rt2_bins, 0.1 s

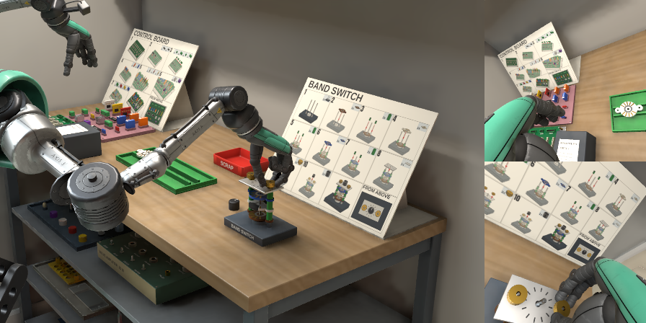R 318 -671 973, -1 1 -100, 72 -69 -1, 13, tips 17 34 124, 23 61 125, 5 62 125, -9 40 61, -21 39 56. L 506 -67 1128, 0 0 -100, -100 0 0, 96, tips 15 12 123, 21 -106 124, 4 -106 125, -13 -107 122, -28 -104 102. Base. Camera -989 -1151 1525, 87 36 -34, 39 -92 1

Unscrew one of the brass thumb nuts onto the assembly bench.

0 127 128 128 127 129 171 255 128 128 128 128 128 128 128 128 128 128 128 127 128 129 127 128 128 128 128 128 128 0 128 128 128 128 128 128 128 128 128 128 128 128 128 128 128 128 128 128
